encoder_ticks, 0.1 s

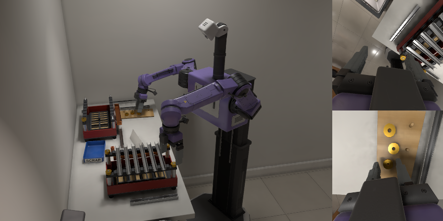R joints 94 139 75 133 -80 -81 33, 251 -527 930, 25 -6 -97, -24 -97 0, 41. L joints 141 18 17 64 5 -97 36, 601 301 1162, 0 0 -100, 0 -100 0, 94. Torso joints 782. Base. Camera 1298 1228 1975, -52 -72 -46, -81 59 -1
3122,3631,2901,3564,1138,1122,2425,41,3651,2252,2241,2775,2104,940,2460,94,782,0,0,2048

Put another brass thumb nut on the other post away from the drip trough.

3127,3626,2860,3556,1096,1156,2418,41,3651,2253,2241,2776,2104,941,2460,94,782,0,0,2048
